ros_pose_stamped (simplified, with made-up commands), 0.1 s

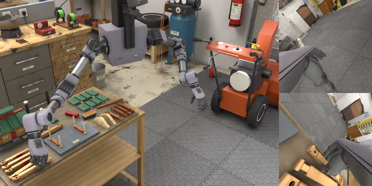R 547 -714 773, 1 -36 -93, 93 34 -12, 16, tips 15 31 124, 22 62 125, 5 62 125, -11 40 66, -27 38 59. L 303 443 644, 0 0 -100, -100 0 0, 96, tips 15 12 123, 26 -105 124, 5 -106 125, -16 -106 122, -40 -102 103. Base. Camera 1690 -729 1755, -78 39 -49, 45 89 -1
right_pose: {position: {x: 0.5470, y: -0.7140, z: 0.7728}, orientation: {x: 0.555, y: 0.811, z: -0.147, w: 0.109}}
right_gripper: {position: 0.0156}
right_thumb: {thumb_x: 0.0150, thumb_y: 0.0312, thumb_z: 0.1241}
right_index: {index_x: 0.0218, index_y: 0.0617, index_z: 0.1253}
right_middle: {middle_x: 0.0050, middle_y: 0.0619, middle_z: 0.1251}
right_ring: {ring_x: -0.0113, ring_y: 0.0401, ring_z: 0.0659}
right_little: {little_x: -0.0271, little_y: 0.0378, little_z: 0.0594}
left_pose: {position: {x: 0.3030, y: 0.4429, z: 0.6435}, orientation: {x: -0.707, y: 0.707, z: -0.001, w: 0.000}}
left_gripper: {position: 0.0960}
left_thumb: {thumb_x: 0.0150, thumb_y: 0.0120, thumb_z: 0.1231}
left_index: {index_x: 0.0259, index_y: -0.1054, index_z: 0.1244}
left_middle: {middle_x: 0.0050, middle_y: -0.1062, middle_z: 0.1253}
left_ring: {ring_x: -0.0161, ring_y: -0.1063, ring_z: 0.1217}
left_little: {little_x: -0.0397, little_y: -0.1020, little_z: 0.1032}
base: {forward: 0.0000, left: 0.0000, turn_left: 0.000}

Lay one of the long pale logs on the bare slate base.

right_pose: {position: {x: 0.5471, y: -0.7139, z: 0.7718}, orientation: {x: 0.555, y: 0.811, z: -0.147, w: 0.109}}
right_gripper: {position: 0.0000}
right_thumb: {thumb_x: 0.0190, thumb_y: 0.0652, thumb_z: 0.1091}
right_index: {index_x: 0.0208, index_y: 0.0477, index_z: 0.1193}
right_middle: {middle_x: 0.0050, middle_y: 0.0469, middle_z: 0.1171}
right_ring: {ring_x: -0.0113, ring_y: 0.0402, ring_z: 0.0629}
right_little: {little_x: -0.0271, little_y: 0.0378, little_z: 0.0574}
left_pose: {position: {x: 0.3029, y: 0.4430, z: 0.6436}, orientation: {x: -0.707, y: 0.707, z: -0.001, w: 0.000}}
